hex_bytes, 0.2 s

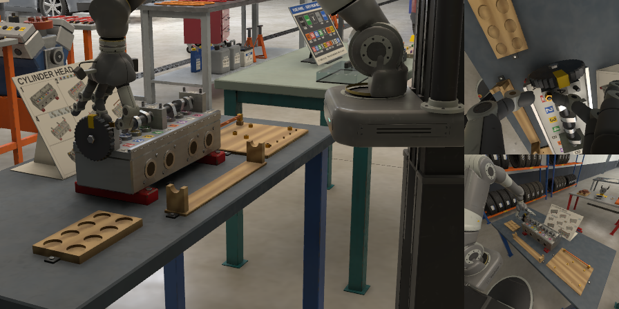R -279 417 1645, -4 100 4, -67 -6 74, 29, tips 0 -24 158, 30 123 158, 0 29 162, -30 125 157. Base. Camera 614, 0 29 96, 100 1 0

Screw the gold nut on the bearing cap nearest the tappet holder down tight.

7D07CF7FD8177B9C83DD08008008008008008008007F07FD800800800800800800
